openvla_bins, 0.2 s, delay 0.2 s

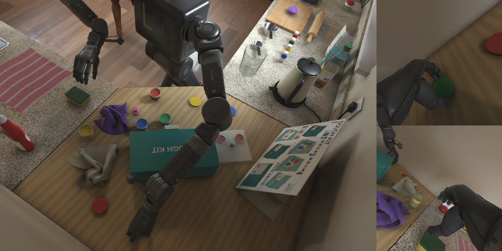R -419 -199 1049, -21 89 41, -10 39 -91, 72, tips 15 3 124, 21 91 125, 4 91 125, -12 91 122, -28 92 108. L -178 367 901, -13 52 84, 47 -72 51, 52, tips 15 -11 124, 24 -78 125, 6 -78 125, -10 -40 60, -21 -40 55. Base. Camera 988, 12 -52 -85

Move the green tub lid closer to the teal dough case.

128 128 128 128 128 128 193 128 128 128 128 128 128 128 128 128 128 128 128 128 128 128 129 125 123 128 128 128 98 128 128 128 128 128 128 128 128 128 128 128 128 128 127 127 128 128 128
